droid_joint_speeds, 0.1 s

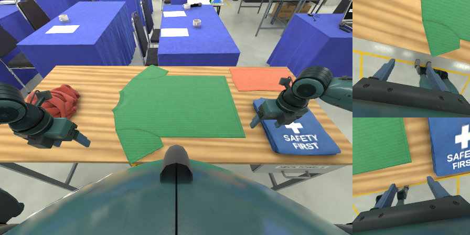R joints 64 73 -74 118 74 -82 45, 403 -325 982, 12 -2 -99, 1 -100 2, 80. L joints 23 87 -33 137 75 -80 49, 315 328 1006, 13 0 -99, -1 -100 0, 82. Torso joints 483. Base. Head 0 52. Camera 105 0 1404, 62 0 -79, 0 -100 0

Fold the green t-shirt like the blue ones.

[-0.26, -0.16, -0.13, -0.13, -0.48, 0.41, 0.14, 0.33, -0.11, -0.72, -0.30, 0.00, -0.92, -0.17, 0.35, 0.32, 0.000, 0.000, 0.000, 0.00, 0.00, 0.00]
